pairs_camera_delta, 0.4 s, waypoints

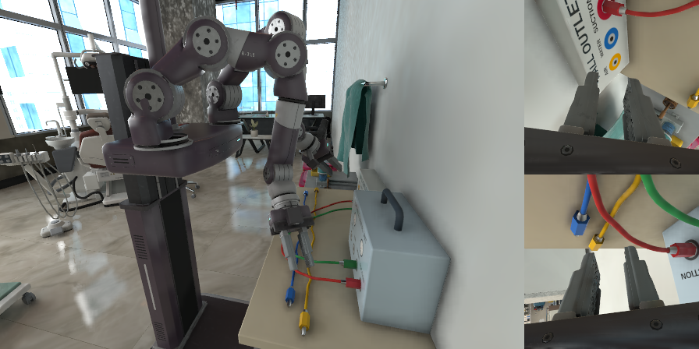R 86 195 519, 20 89 -42, 97 -11 22, 28. L 255 -19 832, 72 54 44, -67 38 64, 28. Base. Camera 428, -3 -95 -33

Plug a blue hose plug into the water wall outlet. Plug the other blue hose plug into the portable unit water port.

R: position x=-20 y=+4 z=+13 rotation rx=+1.1 ry=+18.1 rz=+6.4 | L: position x=-51 y=+39 z=+104 rotation rx=+17.8 ry=-16.1 rz=+10.2 | base forward=+0 left=+0 turn_left=+0.0
